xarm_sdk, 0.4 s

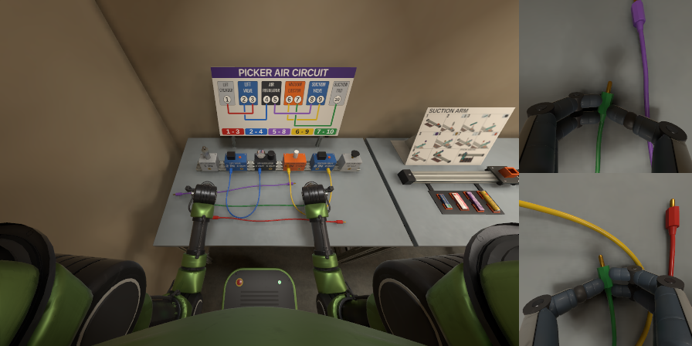R 451 -275 4, -3 -39 -92, -99 -10 7, 6, tips 0 -10 126, 12 12 131, -12 13 129. L 452 276 3, -3 40 -92, 99 -10 -7, 5, tips 0 10 126, 12 -13 132, -12 -12 129. Base. Head 0 56. Camera 102 0 773, 56 0 -83, 0 -100 0
right.set_servo_cartesian([450.6, -275.4, 3.5, 175.5, -22.8, -82.6])
right.set_gripper_position(39)
right.move_thumb(0.0, -10.2, 125.7)
right.move_index(11.5, 12.5, 131.0)
right.move_middle(-11.5, 12.7, 129.4)
left.set_servo_cartesian([452.3, 276.5, 3.2, -175.6, -23.0, 82.7])
left.set_gripper_position(36)
left.move_thumb(0.0, 9.8, 126.3)
left.move_index(11.5, -12.8, 131.5)
left.move_middle(-11.5, -12.4, 129.0)
base.move(0.0, 0.0, 0.0)
head.move(0.0, 55.6)

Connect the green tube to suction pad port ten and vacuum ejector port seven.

right.set_servo_cartesian([451.0, -274.4, 26.7, 175.5, -22.9, -82.6])
right.set_gripper_position(0)
right.move_thumb(0.0, -0.1, 120.7)
right.move_index(11.5, 0.5, 124.0)
right.move_middle(-11.5, 2.6, 124.8)
left.set_servo_cartesian([422.1, 276.4, 47.8, -175.6, -23.1, 82.7])
left.set_gripper_position(0)
left.move_thumb(0.0, -0.4, 120.3)
left.move_index(11.5, 0.2, 123.7)
left.move_middle(-11.5, -3.5, 124.6)
base.move(0.0, 0.1, 0.0)
